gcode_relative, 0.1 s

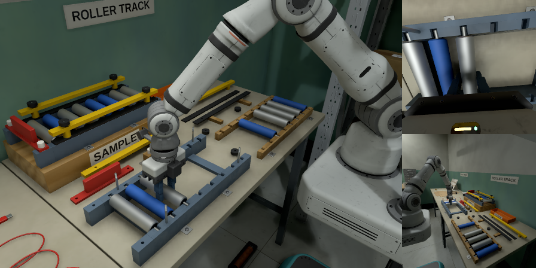R 430 426 47, 1 0 -100, 4 -100 0, 33. Base. Camera -51 850 622, 55 -65 -52, -75 -66 2

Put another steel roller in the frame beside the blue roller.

G91 G1 X0.0 Y-0.4 Z-0.3 A0.0 B0.0 C0.0 S23.7
